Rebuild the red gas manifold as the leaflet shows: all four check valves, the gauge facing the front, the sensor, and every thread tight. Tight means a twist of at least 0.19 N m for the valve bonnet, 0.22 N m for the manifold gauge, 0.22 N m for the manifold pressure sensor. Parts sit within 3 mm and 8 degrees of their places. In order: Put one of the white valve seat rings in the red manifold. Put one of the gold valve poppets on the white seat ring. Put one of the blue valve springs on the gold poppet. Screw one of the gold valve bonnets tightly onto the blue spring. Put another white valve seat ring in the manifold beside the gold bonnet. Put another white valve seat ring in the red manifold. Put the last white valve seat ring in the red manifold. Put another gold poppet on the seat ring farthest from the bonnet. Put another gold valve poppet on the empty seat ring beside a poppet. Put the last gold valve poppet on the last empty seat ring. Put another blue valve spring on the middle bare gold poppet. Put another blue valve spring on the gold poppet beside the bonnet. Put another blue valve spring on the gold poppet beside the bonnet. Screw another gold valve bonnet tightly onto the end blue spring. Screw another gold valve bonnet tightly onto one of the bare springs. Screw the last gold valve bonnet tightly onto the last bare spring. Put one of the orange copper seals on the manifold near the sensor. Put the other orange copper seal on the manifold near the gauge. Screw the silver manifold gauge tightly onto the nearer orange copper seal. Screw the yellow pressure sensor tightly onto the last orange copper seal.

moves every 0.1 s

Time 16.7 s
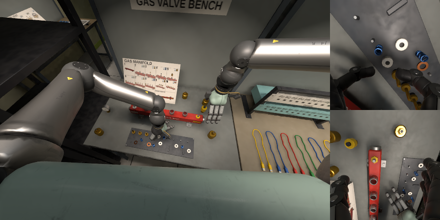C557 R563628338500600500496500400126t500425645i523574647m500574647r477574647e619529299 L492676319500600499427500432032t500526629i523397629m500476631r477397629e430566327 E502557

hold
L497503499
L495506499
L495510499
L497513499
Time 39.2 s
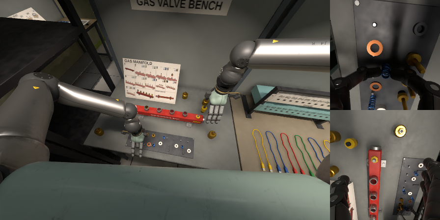C557 R564628338500600500496500400126t500425645i523574647m500574647r477574647e619529299 L463683311500600499516501599012t500517629i523399631m500487630r477401632e402568317 E502557

L500497499t500497498i500506505m500504498r500503503
L500494499t500497499i500506505r500503502
L500486500i500506505r500501501
L500477502i500506505r500502501e498484502
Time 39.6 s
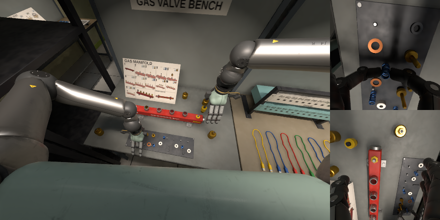C557 R564628338500600500496500400126t500425645i523574647m500574647r477574647e619529299 L463679312500600499516501599010t500516628i523406636m500488630r477405636e402567317 E502557

L500468511i500504503r500503502e499476503
L501461522i500500499m500504498e498471503
L503460534r500504502e500471503
L504465543e504474504
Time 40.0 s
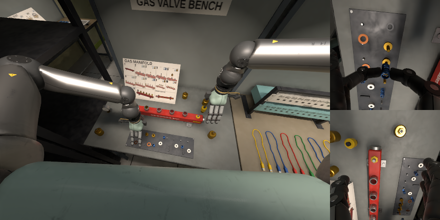C557 R564628338500600500496500400126t500425645i523574647m500574647r477574647e619530299 L464663324501600500516500599010t500516628i523411640m500488630r477410639e401555318 E502557

L505471551r500504502e510478506
L505477554e514483508
L506483555
L505488556501501500500
